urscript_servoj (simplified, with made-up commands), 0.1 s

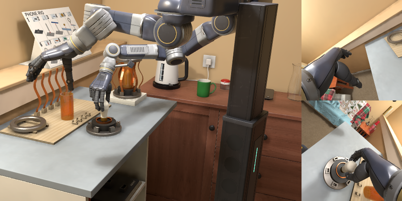R joints -1 57 -67 60 82 -69 -58, 449 130 109, -1 0 -100, -28 96 0, 41, tips 15 19 124, 23 75 126, 7 75 126, -10 40 66, -22 39 59. L joints 10 94 84 120 -48 -101 -96, 312 517 321, 17 9 -98, -86 -47 -20, 96, tips 15 12 123, 21 -106 124, 4 -106 125, -13 -107 122, -28 -104 102. Torso joints 711. Base. Camera -532 1236 637, 53 -79 -32, -82 -57 4
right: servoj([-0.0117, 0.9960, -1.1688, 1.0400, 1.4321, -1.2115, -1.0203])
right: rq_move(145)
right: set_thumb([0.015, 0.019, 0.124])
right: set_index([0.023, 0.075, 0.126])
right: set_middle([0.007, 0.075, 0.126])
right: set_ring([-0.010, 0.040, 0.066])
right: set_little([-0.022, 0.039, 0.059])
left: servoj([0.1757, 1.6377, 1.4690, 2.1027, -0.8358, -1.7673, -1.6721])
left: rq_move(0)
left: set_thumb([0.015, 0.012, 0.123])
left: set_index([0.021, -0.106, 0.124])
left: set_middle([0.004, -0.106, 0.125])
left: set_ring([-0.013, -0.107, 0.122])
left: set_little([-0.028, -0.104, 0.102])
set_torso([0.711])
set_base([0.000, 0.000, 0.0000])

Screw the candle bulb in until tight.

right: servoj([-0.0072, 0.9922, -1.1661, 1.0430, 1.4353, -1.2117, -1.0246])
right: rq_move(164)
right: set_thumb([0.015, 0.023, 0.124])
right: set_index([0.023, 0.070, 0.126])
right: set_middle([0.007, 0.070, 0.125])
right: set_little([-0.021, 0.039, 0.059])
set_base([0.000, 0.000, -0.0001])
